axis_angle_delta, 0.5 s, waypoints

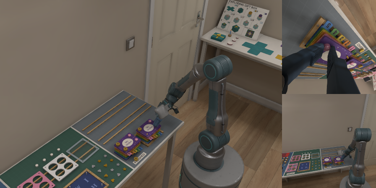R 375 -102 883, 33 35 -87, -13 93 33, 14. Base. Camera 90 1227 2148, 22 -76 -61, -95 -31 4

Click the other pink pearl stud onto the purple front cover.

position: 0.0 0.1 0.0; rotation: -0.25 0.96 0.11 0.1; gripper: 1.8
base: 0.0 0.0 0.0
